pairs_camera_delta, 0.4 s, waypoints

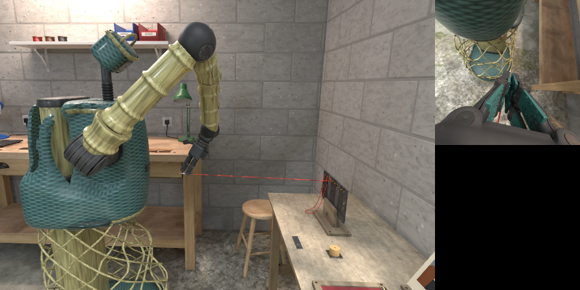R -149 117 1320, -50 82 28, 20 -21 96, 3. Base. Camera 1326, 0 -98 -22

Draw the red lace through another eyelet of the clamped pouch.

position x=-1 y=+0 z=+0 rotation rx=+0.0 ry=-0.1 rz=+0.2 grip=-3 | base forward=-127 left=+0 turn_left=+0.1
